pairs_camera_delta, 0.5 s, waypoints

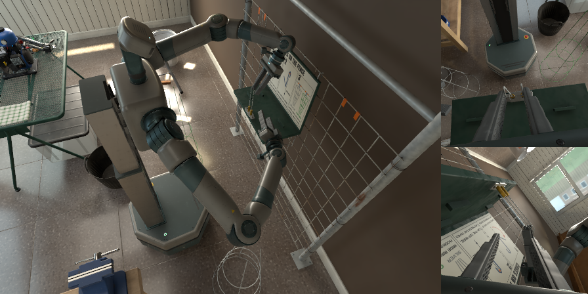R 213 -147 1218, -9 -75 65, -68 -43 -59, 55. L 181 -291 1286, -44 66 60, -34 -75 57, 32. Base. Camera 1959, 1 -61 -80

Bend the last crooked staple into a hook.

R: position x=+1 y=+0 z=+0 | L: position x=-1 y=+21 z=+26 rotation rx=+0.2 ry=+0.4 rz=-0.4 grip=-10 | base forward=+0 left=+0 turn_left=+0.0
